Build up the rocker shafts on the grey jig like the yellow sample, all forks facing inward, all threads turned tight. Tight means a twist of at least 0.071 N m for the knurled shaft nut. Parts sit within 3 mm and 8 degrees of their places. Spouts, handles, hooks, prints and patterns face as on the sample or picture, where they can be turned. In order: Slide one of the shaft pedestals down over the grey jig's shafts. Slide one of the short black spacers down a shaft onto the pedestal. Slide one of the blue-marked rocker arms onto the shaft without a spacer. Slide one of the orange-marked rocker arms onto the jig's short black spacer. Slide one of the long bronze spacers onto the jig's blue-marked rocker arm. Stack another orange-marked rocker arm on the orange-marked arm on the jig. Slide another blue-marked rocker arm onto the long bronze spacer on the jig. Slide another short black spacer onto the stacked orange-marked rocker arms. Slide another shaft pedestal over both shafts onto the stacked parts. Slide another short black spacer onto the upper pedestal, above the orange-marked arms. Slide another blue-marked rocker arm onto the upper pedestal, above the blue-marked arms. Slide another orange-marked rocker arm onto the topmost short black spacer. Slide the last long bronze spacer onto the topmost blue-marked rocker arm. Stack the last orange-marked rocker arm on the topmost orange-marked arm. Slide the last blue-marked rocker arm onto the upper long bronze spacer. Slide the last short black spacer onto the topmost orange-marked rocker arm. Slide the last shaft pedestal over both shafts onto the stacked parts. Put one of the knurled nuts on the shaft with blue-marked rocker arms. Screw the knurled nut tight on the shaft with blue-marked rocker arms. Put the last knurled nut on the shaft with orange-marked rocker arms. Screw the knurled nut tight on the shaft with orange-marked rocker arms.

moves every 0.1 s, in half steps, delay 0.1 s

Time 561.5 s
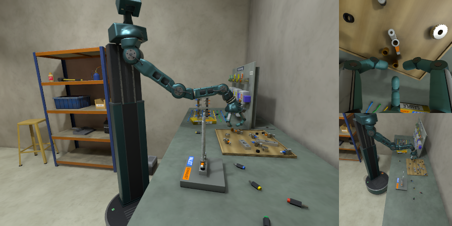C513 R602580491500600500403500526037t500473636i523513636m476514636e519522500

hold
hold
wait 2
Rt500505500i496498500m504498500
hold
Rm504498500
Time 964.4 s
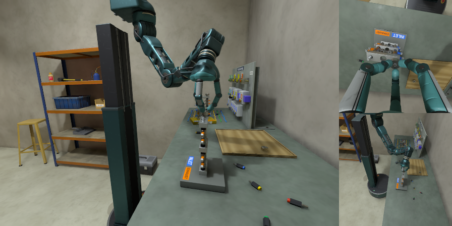C513 R534529389500600500557500582017t500483653i514508653m486508653e508502450

R498498502500388500500
R498502502500390500500
R498510500498430500500
R500516498498484500500
R502512500500546500500
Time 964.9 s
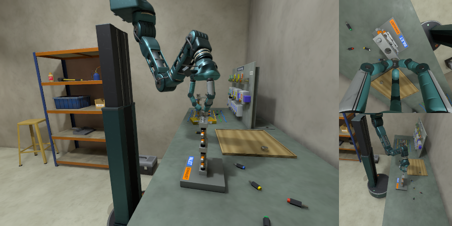C513 R534529390500600500477500597017t500483653i514508653m486508653e500508453

R502508502502594500500
R502510500502616500500
R502508500502614500500
R500498500500572502500i500500499
R500492500500520502500
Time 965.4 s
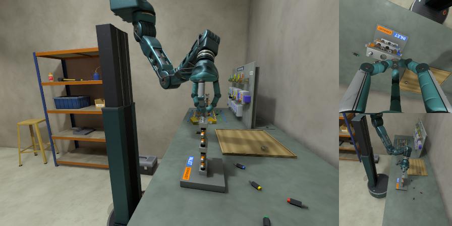C513 R534530390501600501550499587016t500484653i514508653m486508652e507503450

R500492500500458502500
R500494502502408500500
R498498502500386500500
R498500500498392500500
R498502500498432500500
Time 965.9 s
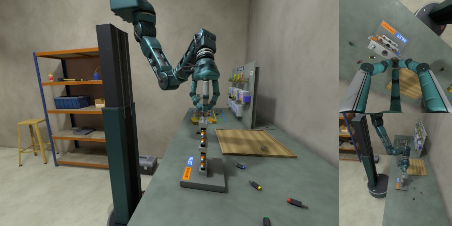C513 R534529390500600501506499600017t500483653i514508652m486508653e503506452

R500502498500476500500
hold
R500500500500500500500
hold
hold
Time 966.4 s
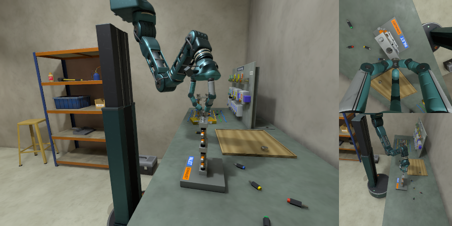C513 R534529389500600500475500597017t500483653i514508652m486508653e500508452

hold
hold
R502508500
R502516500500508500500
R500512502502550500500
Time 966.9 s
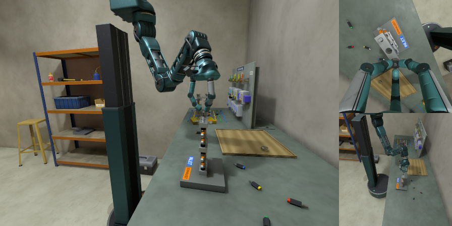C513 R534529389500600500476500597017t500483653i514508652m486508653e500508453

R500510502502594500500i500500501
R500510500502614500500
R500506500500612502500t500501499
R500500500500572502500
R500492500502518502500
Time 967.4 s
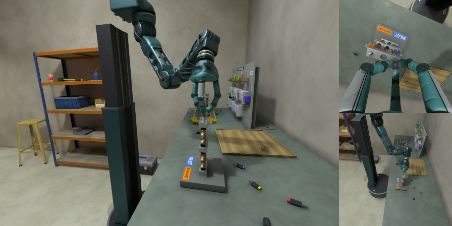C513 R534530389501600500550499586017t500483653i514508653m486508652e507504450

R500492500502456502500
R498494500500408500500
R498498502500386500500
R498502502500390500500
R500510500498430500500
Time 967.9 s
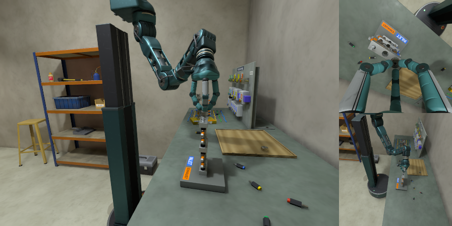C513 R534529390499600501496499600017t500484652i514508653m486508653e501507452

R500516498498484500500
R500512500500546500500
R500508502502594500500t500499501
R500508500502616500500
R500506500500614500500
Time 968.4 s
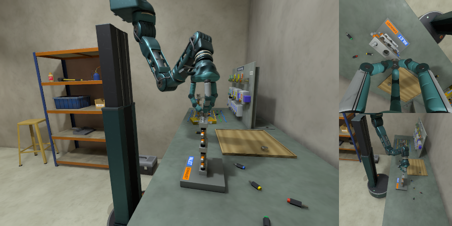C513 R534530390500600500510500600016t500484652i514508653m486508653e503507452

R500498500500574502500
R500490500500520502500t500499501i500500499
R500492500502456500500
R498496502502408500500
R498498502500386500500
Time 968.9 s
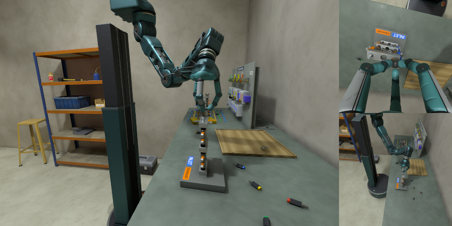C513 R534529389501600501547499588017t500483653i514508652m486508653e507503450

R498502500498390500500i500500501
R498510500498432500500
R500516500500484500500
R502512500500546500500
R502508500502594500500
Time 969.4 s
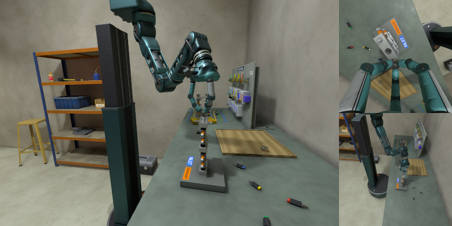C513 R534530389500600500482500598017t500483653i514508653m486508652e501508453

R502510500502616500500t500500499
R502508500500614502500
R500498500500572502500
R500492500500520502500i500500499
R500492500502458502500t500501500
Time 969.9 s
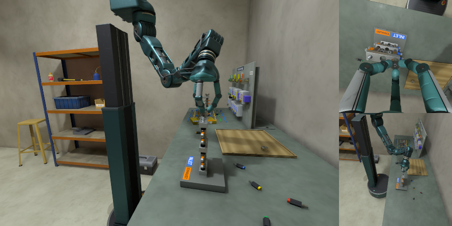C513 R534530390501600500558499582017t500483652i514508653m486508653e508503450

R500494502502408500500
R498498502500386500500
R498502500498390500500i500500501
R498510498498432500500
R498516498500484500500
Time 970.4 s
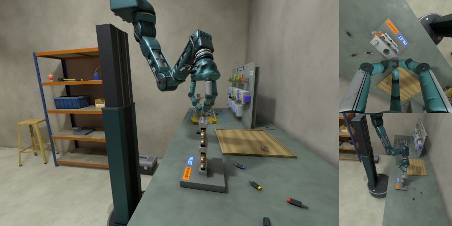C513 R534529390499600500486499599016t500484652i514508652m486508653e501507452

R500512500502546500500
R500510502502594500500t500499501
R502510500500616500500
R500506500500614502500
R500498500500574502500
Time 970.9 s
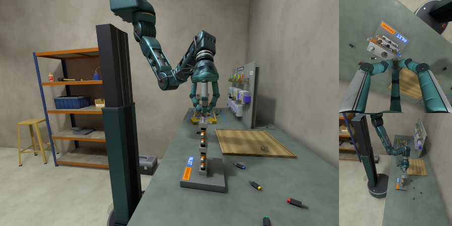C513 R534530390501600500531499595016t500484652i514508653m486508652e505505452

R500492500500520502500i500500499
R500492500502456502500
R498496502502408500500
R498498502500388500500
R498502502498390500500i500500501
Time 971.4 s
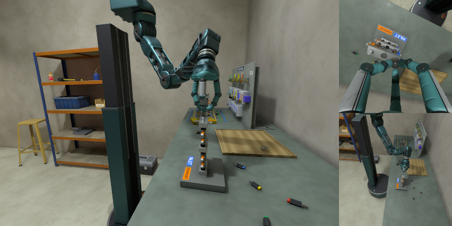C513 R534529389500600501528499596017t500483653i514508652m486508653e505505451

R498510500498430500500
R500516498500484500500
R502512500502546500500
R502508500502594500500
R502508500500616500500
